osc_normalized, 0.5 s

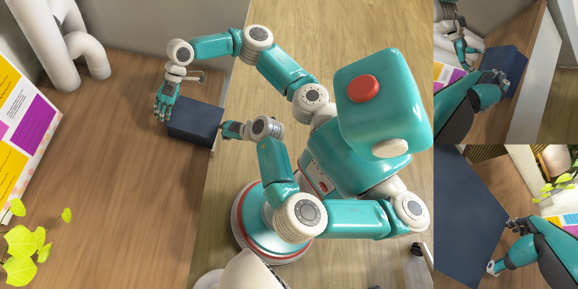R 356 -358 60, 3 3 -100, 74 67 4, 62, tips 8 -5 80, 14 63 84, 3 70 83, -9 69 80, -19 67 68. L 243 -213 58, 0 -1 -100, -40 92 -1, 0, tips 22 -51 63, 19 -71 81, 4 -26 42, -6 -25 39, -15 -25 36. Camera 537 60 725, -33 -35 -88, -87 48 13

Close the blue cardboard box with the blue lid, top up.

[0.003, -0.001, -0.015, 0.005, -0.014, 0.005, -0.91, 0.000, 0.000, 0.000, 0.000, 0.012, -0.001, 0.000, 0.000, 0.000, 0.000, 0.000, 0.000, 0.000, 0.000, 0.000, -0.004, 0.005, -0.014, 0.000, 0.000, 0.000, 1.00, 0.000, 0.000, 0.000, -0.003, -0.009, -0.012, 0.000, 0.000, 0.000, 0.000, 0.000, 0.000, 0.000, 0.000, 0.000]
